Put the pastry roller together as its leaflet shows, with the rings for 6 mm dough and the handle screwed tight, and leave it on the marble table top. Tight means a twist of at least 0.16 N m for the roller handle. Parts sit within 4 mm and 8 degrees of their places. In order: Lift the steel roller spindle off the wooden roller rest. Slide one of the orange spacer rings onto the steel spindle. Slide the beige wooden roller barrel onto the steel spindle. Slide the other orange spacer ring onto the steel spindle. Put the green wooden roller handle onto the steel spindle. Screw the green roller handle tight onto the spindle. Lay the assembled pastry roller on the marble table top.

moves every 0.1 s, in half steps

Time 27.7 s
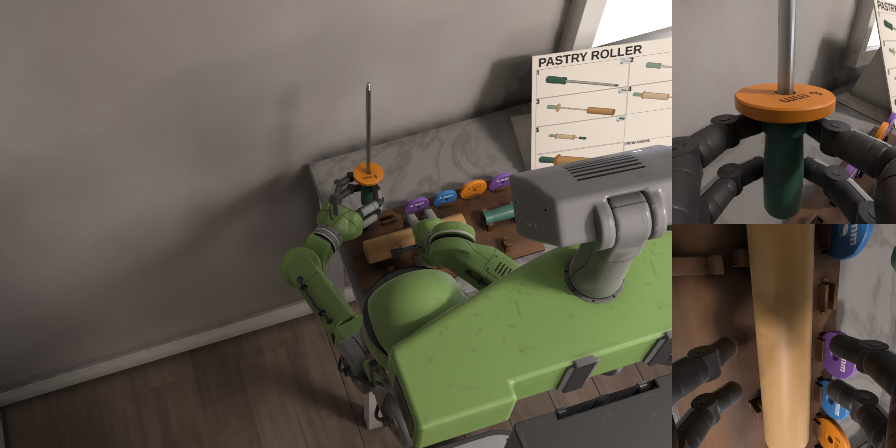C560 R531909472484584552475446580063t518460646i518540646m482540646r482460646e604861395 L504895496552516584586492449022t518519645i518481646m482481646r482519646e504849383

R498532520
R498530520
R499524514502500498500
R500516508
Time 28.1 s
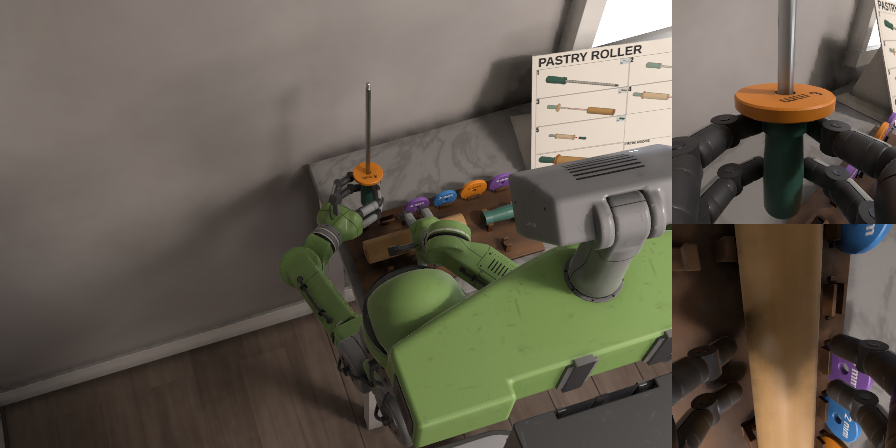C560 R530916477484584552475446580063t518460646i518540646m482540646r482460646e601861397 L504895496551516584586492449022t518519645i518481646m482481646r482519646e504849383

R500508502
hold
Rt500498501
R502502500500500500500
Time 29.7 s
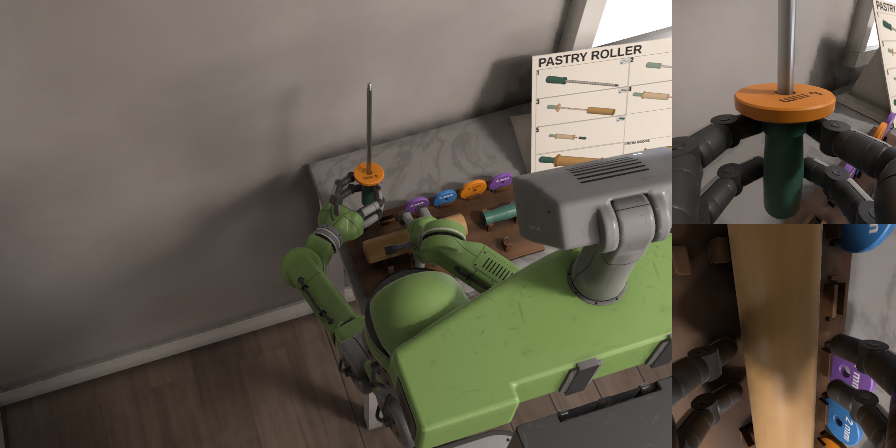C560 R529917477486584552476446581063t518461646i518540646m482540646r482460646e599861399 L504895495552516584586492449022t518519645i518481646m482481646r482519646e504849383

R495518503504504499500
hold
Rt501496501
hold
Rt501495502
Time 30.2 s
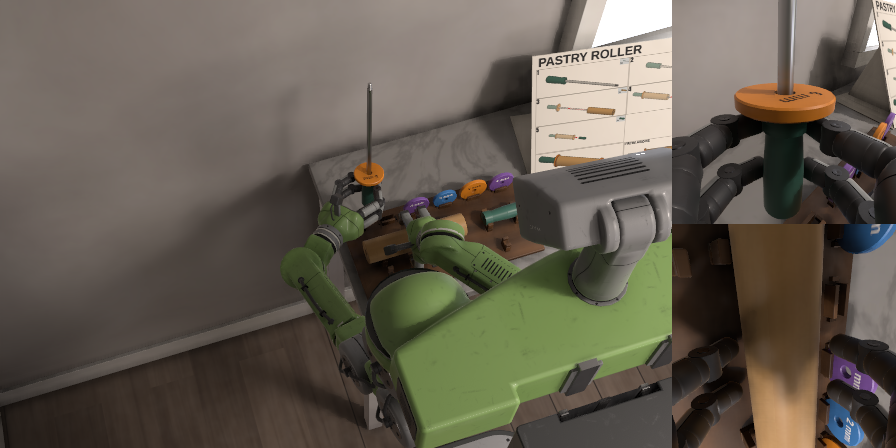C560 R529917477487585552476447581062t518462646i518539646m482540646r482460646e598861399 L504895495552516584586492449022t518519645i518481646m482481646r482519646e504849383

Rt501500502i500497501m500497501r500503501
Rt501504501i500495501m500495501r500505501
Rt501504500m500495500r500505500
R499514506t500504500i500495500m500495500r500505500
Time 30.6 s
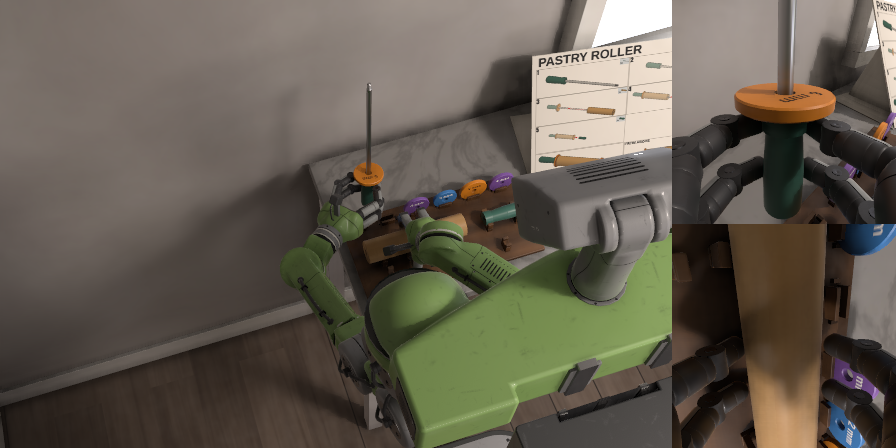C560 R528918477487584552476446581052t518467646i518535647m482535647r482465646e598861399 L504895495551516584586492449022t518519645i518481646m482481646r482519646e504849383

Rt500504501i500495500m500495500r500505500
Rt500498501i500495500m500495500r500505500
R502508502504502501500i500495500m500495500r500505500
Ri500499500m500500499r500505500
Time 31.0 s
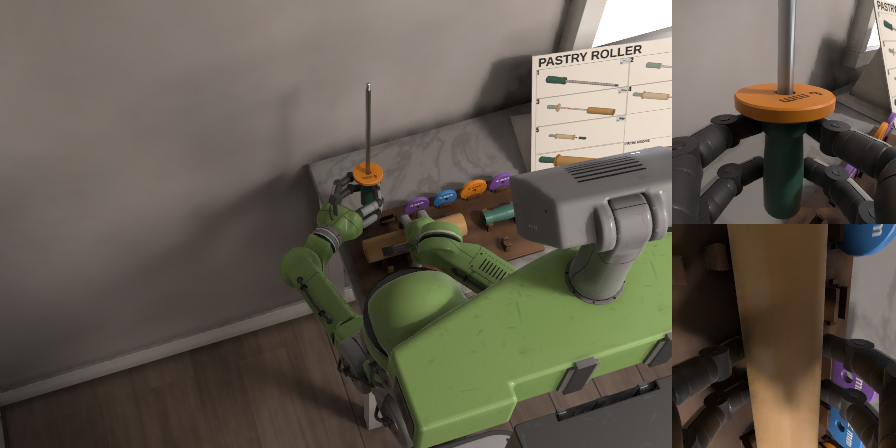C560 R528918478487584553477446581046t518469645i518531647m482531647r482469647e598861399 L504895496552516584586492449022t518519645i518481646m482481646r482519646e504849383

Rt500505500i500491498m500491498r500509498
Rt500518496i500473491m500473491r500527491
Rt500529490i500458481m500457481r500541481
Rt500531488i500455478m500454478r500544478
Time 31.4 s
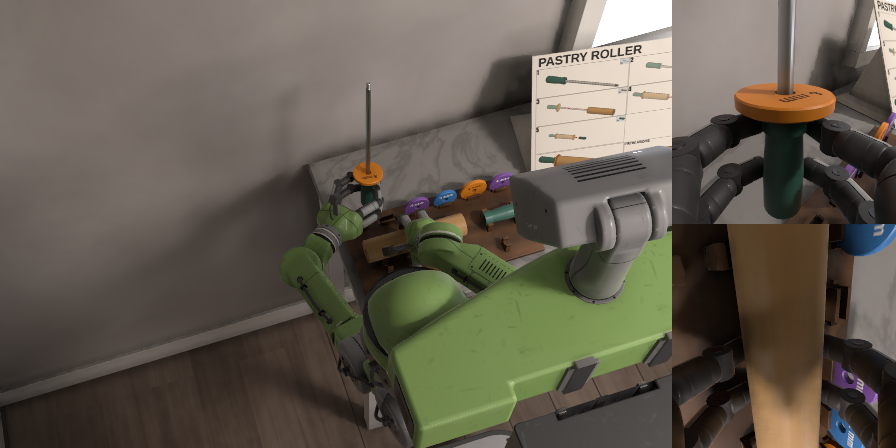C560 R528918478487584553477446581041t518472645i518529646m482529646r482472646e598861399 L504895496552516584586492449022t518519645i518481646m482481646r482519646e504849383

R504504501
R508496502
R516486503
R524470503
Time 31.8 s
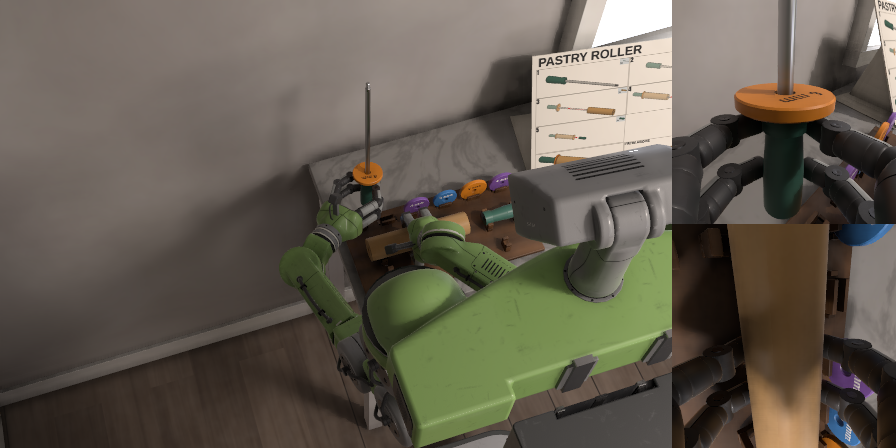C560 R530917479488584553477445580041t518472645i518528646m482529646r482472646e599861398 L504895496552516584586492449022t518519645i518481646m482481646r482519646e504849383

R532456503502502502500
R549448499500502508500
R564440496499504514500e546506467
R571436495496506520500e547506463
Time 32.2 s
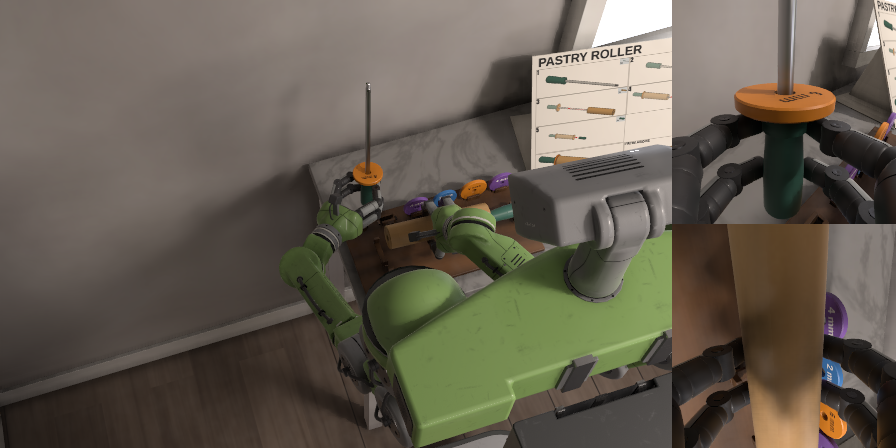C560 R542905478482583553483444581041t518472645i518528646m482529646r482472646e607862393 L504895496552515584586492449022t518519645i518481646m482481646r482519646e505849383

R566434498495506523500
R543434508496508528500
R519436516495508532500
R502434521495508534500
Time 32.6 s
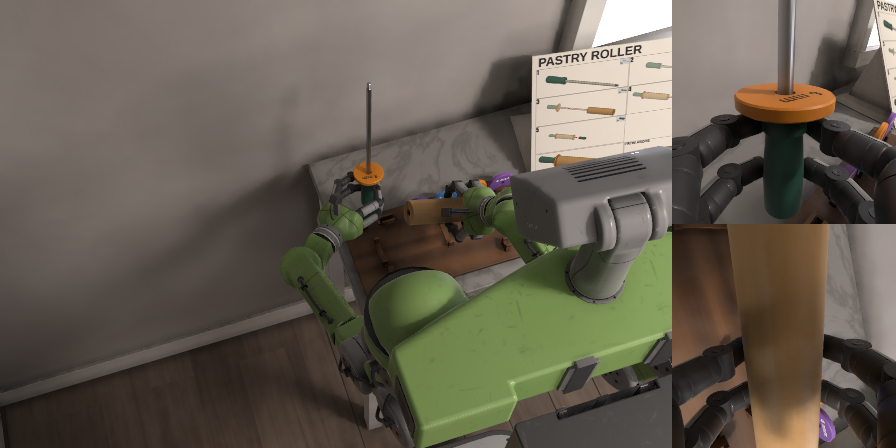C560 R549891481466579551500446584041t518472645i518528646m482529646r482472646e613861387 L504895496552516584586492449022t518519645i518481646m482481646r482519646e505849383

R495432523495510534500
R492432525492510535500
R492434525494510536500
R493434523494508536500
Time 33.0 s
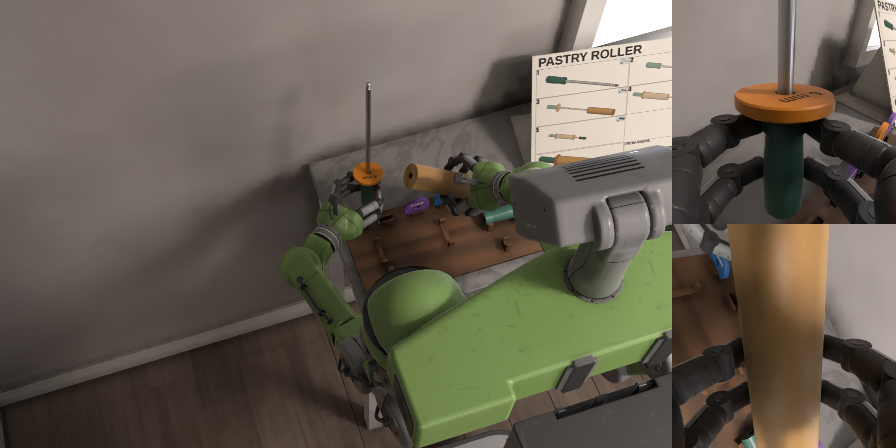C560 R547877486449570550520453586041t518472645i518528646m482529646r482472646e611860390 L504895496552516584586492449022t518519645i518481646m482481646r482519646e505849383

R493434523494508536500
R492432525494510536500
R490434525494510536500
R491436523494508536500
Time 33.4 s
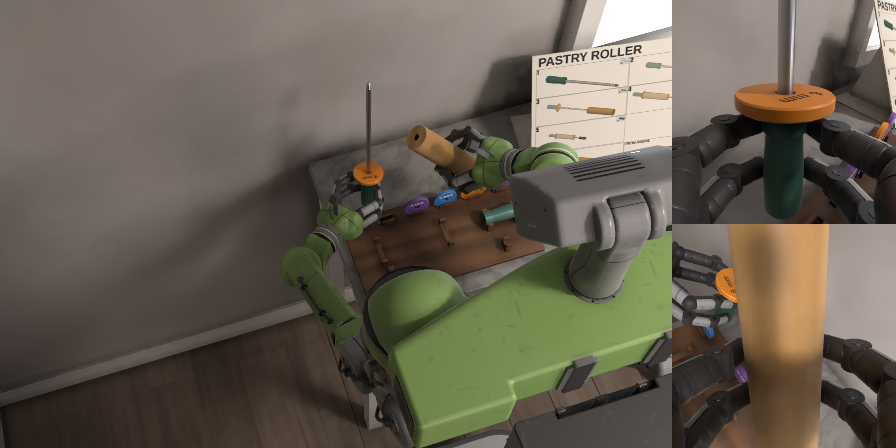C560 R544862492435557551537465586041t518472645i518528646m482529646r482472646e609859394 L504895496552516584586492449022t518519645i518481646m482481646r482519646e505849383

R493436523495508534500
R491434523495508534500
R491432523494510536500
R486430526495510534500
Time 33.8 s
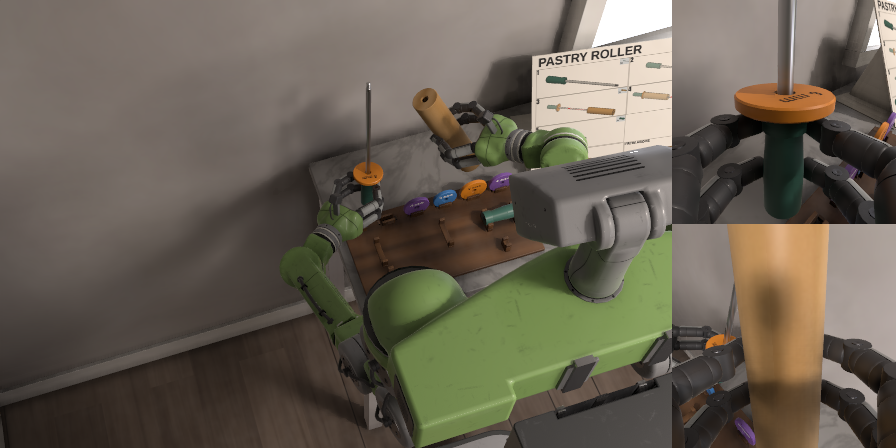C560 R541847498426541553550481584041t518472645i518528646m482529646r482472646e608858399 L504895496552516584586492449022t518519645i518481646m482481646r482519646e505849383

R479424528495508530500
R471416528496506526500
R464412531497506524500
R462410533497506522500
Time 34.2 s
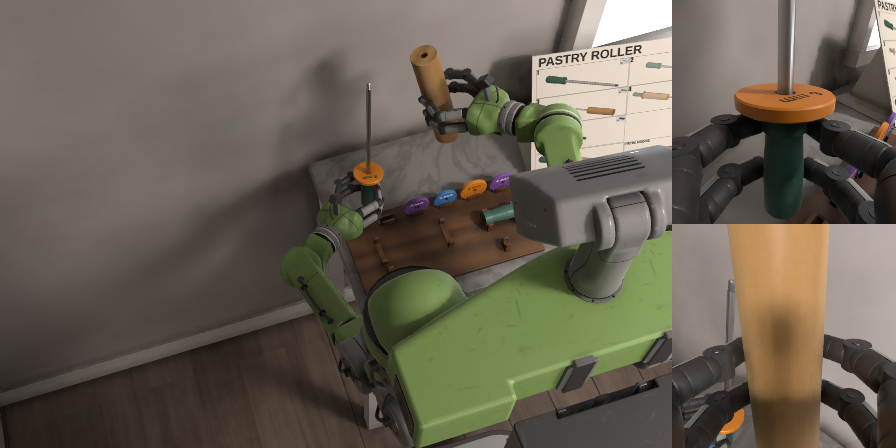C560 R534829506422528556557495582041t518472645i518528646m482529646r482472646e605855408 L504895496551516584586492449022t518519645i518481646m482481646r482519646e505849383

R461408530498504520500
R461406530497504522500
R462408533495506521500
R463410531495506521500
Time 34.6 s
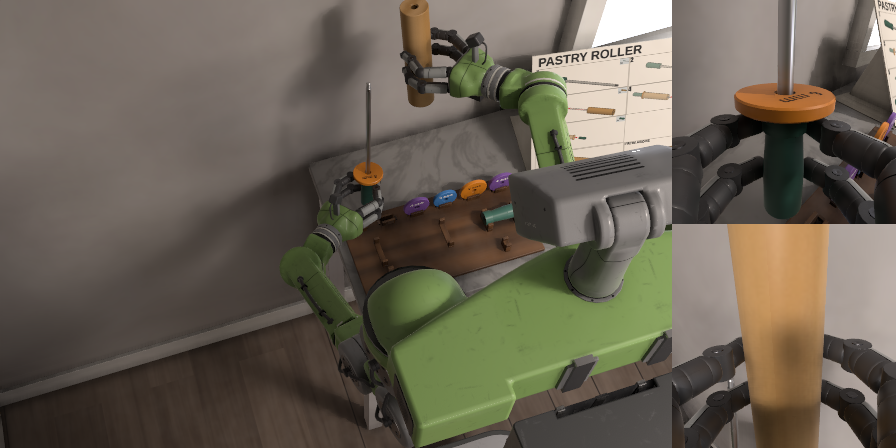C560 R525809514420517558559507580041t518472645i518528646m482529646r482472646e599848421 L504895496551516584586492449022t518519645i518481646m482481646r482519646e505849383

R459414526498506520500
R456432513499506516500
R453452498500504510500
R449476483
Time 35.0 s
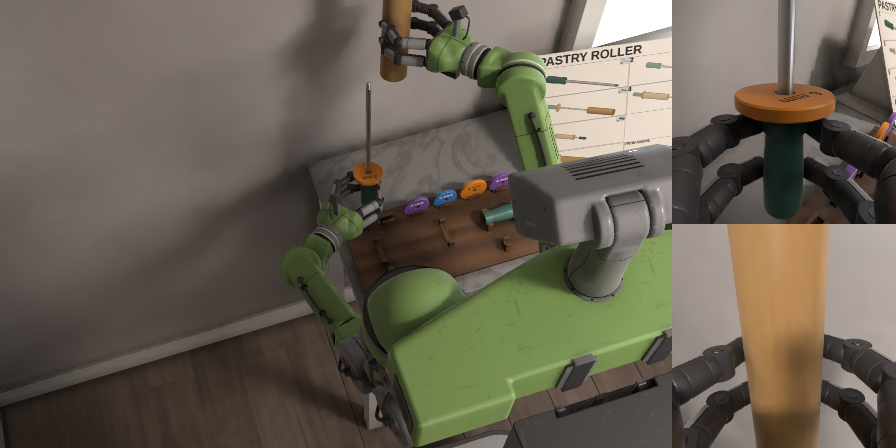C560 R515796517420510560560514578041t518472645i518528646m482529646r482472646e592842428 L504895496551516584586492449022t518519645i518481646m482481646r482519646e505849383

R449490472
R461498473
R476496480t500530487m500456479
R490498490
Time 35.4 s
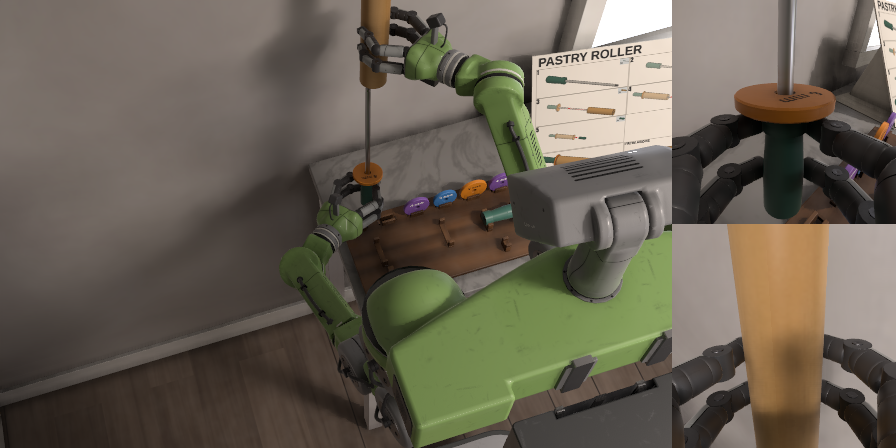C560 R506795512421510560561514578041t518472645i518528646m482529646r482472646e588841426 L504895496552516584586492449022t518519645i518481646m482481646r482519646e505849382

hold
hold
hold
R500498498
